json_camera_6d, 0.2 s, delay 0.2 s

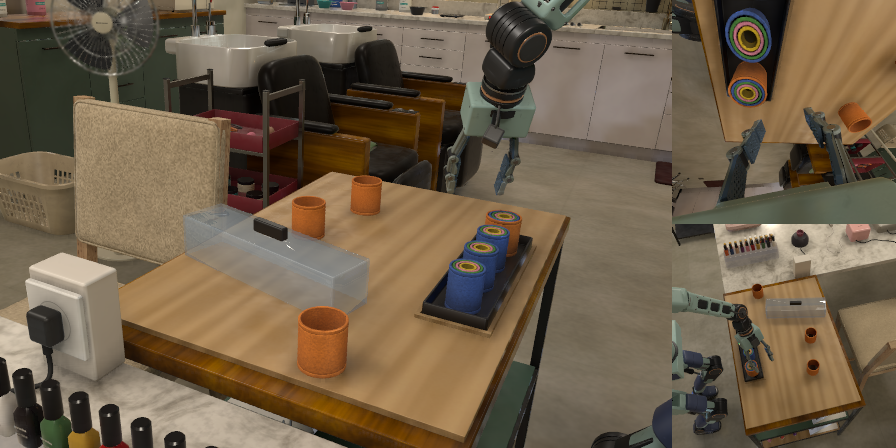R 236 -72 1066, -3 66 75, -100 -3 -2, 70. Base. Camera 443, 4 -93 -37
{"arm": {"position": [0.236, -0.072, 1.066], "rotation": [-0.008, 0.753, -0.658, -0.999, -0.029, -0.021], "gripper": 0.070}, "base": [0.000, 0.000, 0.000]}

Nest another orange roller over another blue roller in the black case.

{"arm": {"position": [0.163, -0.097, 1.120], "rotation": [0.010, 0.760, -0.650, -0.999, -0.022, -0.042], "gripper": 0.073}, "base": [0.000, 0.000, 0.000]}
